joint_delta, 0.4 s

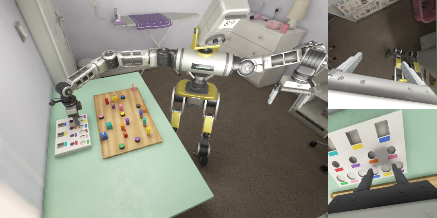R joints 86 77 -99 53 -83 79 -147, 385 -643 63, 0 0 -100, -84 -54 0, 53. L joints 20 110 6 120 120 -102 31, 283 372 297, 0 0 -100, 0 -100 0, 110. Torso joints 338. Base. Camera 974 -52 781, -73 -13 -67, -19 98 3

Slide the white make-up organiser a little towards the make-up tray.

R484531496547501477503517 L499500500500500500500500 B500500500
